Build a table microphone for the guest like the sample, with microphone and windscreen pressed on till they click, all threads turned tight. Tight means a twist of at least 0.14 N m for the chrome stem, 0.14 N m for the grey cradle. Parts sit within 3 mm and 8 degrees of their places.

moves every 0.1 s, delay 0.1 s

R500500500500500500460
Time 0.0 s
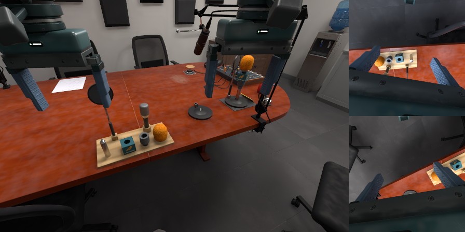C536 R531537320500600500400500490110e597494284 L450539311500600500400500490110e392498267

R500497501500500500460 L495501500
R499491502500500500460 L488504500
R499494501500500500460 L475508500
R500504499500500500460 L462511499
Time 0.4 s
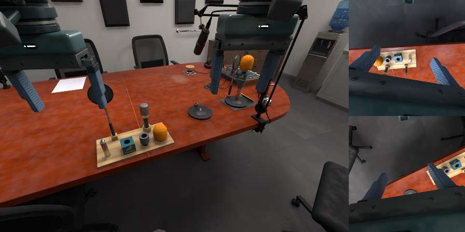C536 R531535320500600500400500490084e596493284 L447540311500600501400500490110e390499266

R501509498500500500460 L454513499e474519479
R500505499500500500467 L451513499e475520477
L450513499e477522478
L450514499e480522479
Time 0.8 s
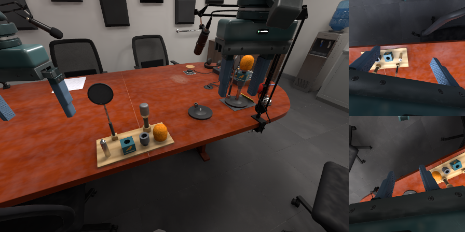C536 R531537320500600500400500490048e597494284 L428545311501600500400501491110e380507258

L451514500e482521479
L452513499e485520480
L452514499
L452514499
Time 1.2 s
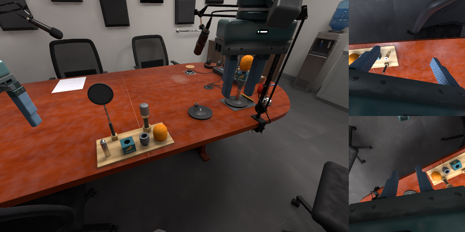C536 R531537320500600500400500490037e597494284 L407551310501600500400501491110e372517249

L460511500
L472508500
L485504500500500501500
L494501500
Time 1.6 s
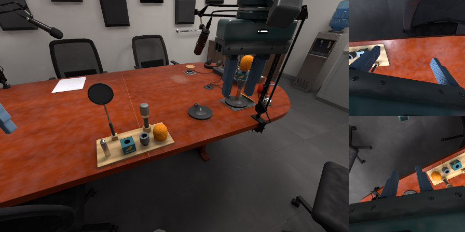C536 R531537320500600500400500490037e597494284 L392556310501600500400501491110e369523243

L499500500
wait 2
B503500502
B511499506
B523498511
